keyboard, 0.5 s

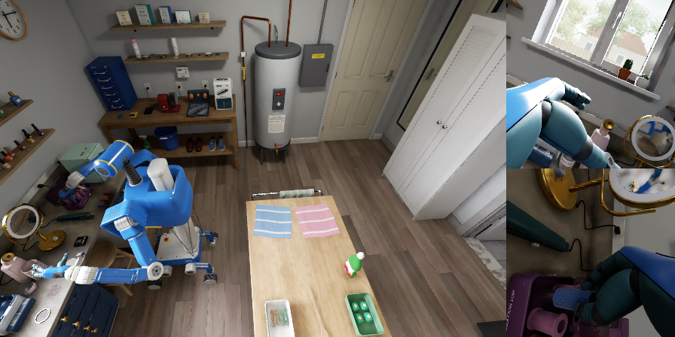R -1328 1216 986, -43 81 39, -66 1 -75, 21, tips 15 27 124, 21 60 125, 4 65 125. L -995 1055 448, -72 24 65, 69 32 64, 96, tips 15 12 123, 21 -106 124, 4 -106 125. Base. Camera 1280, -1 70 72, 100 1 0

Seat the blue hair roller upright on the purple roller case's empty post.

R> f22 x15
